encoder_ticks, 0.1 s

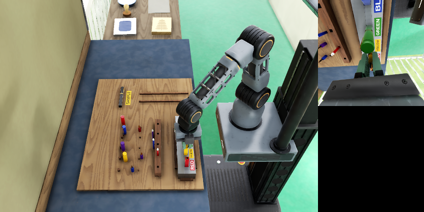R joints -38 9 115 0 57 121, 364 235 124, -1 0 -100, -99 -11 1, 12. Torso joints 500. Base. Camera 466 934 1088, 0 -68 -73, -100 0 -1
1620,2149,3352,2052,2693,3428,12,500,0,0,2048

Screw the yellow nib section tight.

1620,2149,3353,2053,2691,3621,27,500,0,0,2048
